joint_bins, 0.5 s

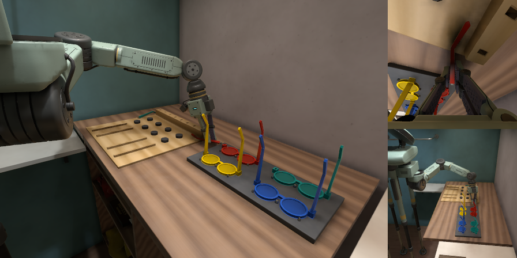R joints -68 103 96 107 67 65 -140, 716 50 828, 9 -32 -94, 96 29 0, 10. Torso joints 619. Base. Camera 207 -403 1135, 64 67 -37, 73 -68 3

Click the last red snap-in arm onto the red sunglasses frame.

123 131 110 127 115 142 159 0 128 128 128 128
